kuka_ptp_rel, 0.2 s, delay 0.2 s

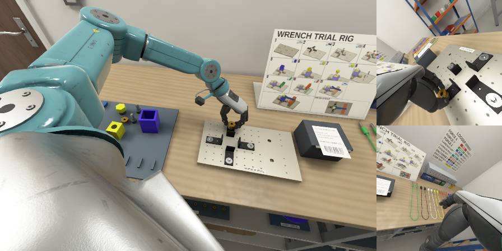R joints 145 50 -123 99 94 -65 46, 537 -279 345, 1 1 -100, 100 0 1, 96, tips 15 -12 123, 21 106 124, 4 106 125. L joints 95 62 -115 96 114 -31 -41, 494 271 42, 3 -3 -100, -55 83 -4, 19, tips 16 -30 124, 24 -64 125, 6 -63 125. Torso joints 344. Base. Head 50 50. Camera 105 59 516, 42 49 -76, 76 -65 0

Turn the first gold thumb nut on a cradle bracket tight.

R: PTP_REL {A1 -0.16, A2 0.10, A3 -0.10, A4 0.09, A5 -0.15, A6 0.18, A7 0.05}
L: PTP_REL {A1 -2.90, A2 -8.52, A3 4.77, A4 -14.69, A5 4.48, A6 -19.98, A7 -23.02}
L: GRIP(3.9)
L: SET_thumb({thumb_x 0.4, thumb_y -3.2, thumb_z -1.6})
L: SET_index({index_x 0.3, index_y 1.2, index_z -0.3})
L: SET_middle({middle_x 0.1, middle_y 1.2, middle_z -0.4})
SET_torso({t1 1.3})
